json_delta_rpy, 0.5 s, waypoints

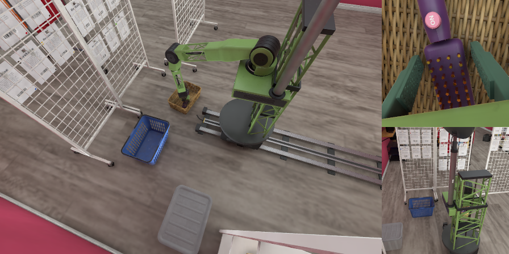R 673 -219 23, 4 -35 -94, -99 -11 0, 68. Camera 177 964 1636, 18 -46 -87, -95 -30 -4

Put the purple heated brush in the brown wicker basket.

{"arm": {"position": {"x": -0.7, "y": 7.0, "z": 70.8}, "rotation": {"roll": -0.6, "pitch": 1.8, "yaw": 1.0}, "grip": 0.71}}
